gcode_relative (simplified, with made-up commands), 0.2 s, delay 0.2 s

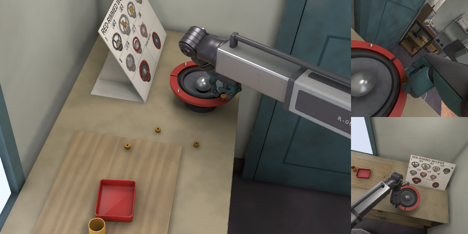R 592 -267 122, -1 -1 -100, -92 -39 1, 24, tips 15 28 122, 24 67 123, 6 67 123, -9 31 78, -18 32 70. Base. Camera 383 818 1059, 23 -68 -70, -92 -37 7

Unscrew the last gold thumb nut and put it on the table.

G91 G1 X-0.1 Y0.2 Z-0.8 A0.0 B0.0 C0.0 S23.8
